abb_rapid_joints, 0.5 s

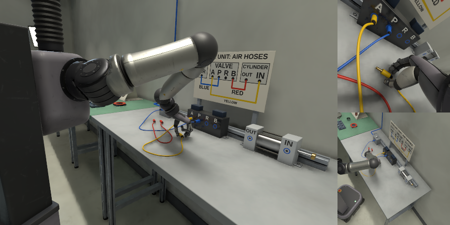R joints 133 55 25 127 58 74 -45, 436 -265 19, 6 3 -100, 52 -86 0, 23, tips 12 22 105, 20 57 105, 5 57 105, -8 34 55. Torso joints 754. Base. Camera -286 -524 319, 88 40 -26, 43 -90 5
MoveAbsJ [132.5,54.5,24.9,127.3,57.6,73.7,-45.5], vmax, fine, tool0;
g_MoveTo 22.6;
Set_thumb [12.3,21.7,104.6];
Set_index [19.9,56.9,105.1];
Set_middle [5.1,56.9,105.3];
Set_ring [-8.3,33.7,55.4];
Set_torso [753.7];
Set_base [0.0,0.0,0.0];

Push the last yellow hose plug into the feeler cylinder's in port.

MoveAbsJ [131.4,54.3,24.7,126.9,56.6,72.9,-44.8], vmax, fine, tool0;
g_MoveTo 16.5;
Set_thumb [12.2,26.7,104.6];
Set_index [19.9,52.9,105.1];
Set_middle [5.1,51.8,105.3];
Set_ring [-8.2,33.7,55.6];
